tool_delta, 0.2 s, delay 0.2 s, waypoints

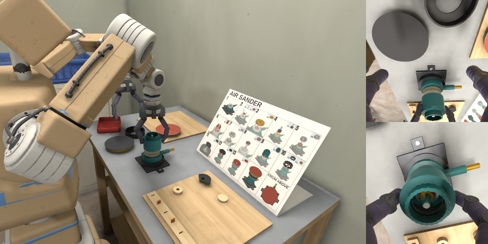R -94 422 764, 0 100 0, 96 0 27, 60, tips 0 -38 145, 0 38 146. L -210 388 918, 19 94 -28, 83 0 56, 106, tips 0 61 146, 0 -61 147. Base. Camera 524, 2 41 91, 100 -5 0

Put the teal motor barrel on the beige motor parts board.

R495503444500500500485t500517497i500472494 L500500500500500501501t500502500i500500500 B500500500
